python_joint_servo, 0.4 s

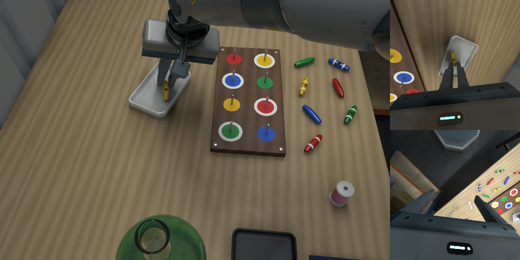R joints 107 6 -89 81 -74 95 -104, 599 67 1023, 0 0 -100, 0 100 0, 128. L joints -65 135 27 67 119 -38 -23, 768 570 825, 37 8 -93, 47 84 26, 12. Torso joints 605. Camera 310 790 1357, 49 -30 -82, -56 -83 -2
right.servo_j([1.867, 0.105, -1.559, 1.413, -1.289, 1.657, -1.819])
right.gripper.move(0.128)
left.servo_j([-1.143, 2.359, 0.473, 1.177, 2.079, -0.660, -0.406])
left.gripper.move(0.012)
torso.move(0.605)

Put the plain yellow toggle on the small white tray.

left.servo_j([-1.143, 2.365, 0.472, 1.173, 2.079, -0.668, -0.405])
left.gripper.move(0.027)
